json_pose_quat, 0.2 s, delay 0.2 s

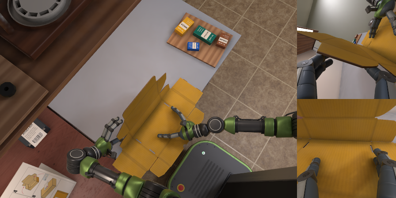R 421 -45 768, 88 9 -46, 13 -99 6, 126, tips 0 -75 146, 12 74 147, -12 75 147. L 563 113 898, -8 -100 2, -37 1 -93, 62, tips 0 38 145, 12 -41 147, -12 -41 147. Base. Camera 330 244 1994, 18 -26 -95, -81 -59 0
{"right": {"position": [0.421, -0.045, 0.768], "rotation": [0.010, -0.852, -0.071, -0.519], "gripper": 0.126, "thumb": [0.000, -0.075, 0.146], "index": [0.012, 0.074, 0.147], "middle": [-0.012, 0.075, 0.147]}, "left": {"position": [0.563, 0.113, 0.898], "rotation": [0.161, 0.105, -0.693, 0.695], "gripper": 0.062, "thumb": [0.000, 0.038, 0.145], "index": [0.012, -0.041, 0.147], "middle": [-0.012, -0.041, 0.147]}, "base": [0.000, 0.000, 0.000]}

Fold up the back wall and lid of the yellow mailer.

{"right": {"position": [0.421, -0.046, 0.758], "rotation": [0.004, -0.855, -0.074, -0.513], "gripper": 0.118, "thumb": [0.000, -0.072, 0.146], "middle": [-0.012, 0.069, 0.149]}, "left": {"position": [0.507, 0.077, 0.858], "rotation": [0.157, -0.066, -0.825, 0.538], "gripper": 0.068, "thumb": [0.000, 0.043, 0.145], "index": [0.012, -0.041, 0.146], "middle": [-0.012, -0.041, 0.146]}}
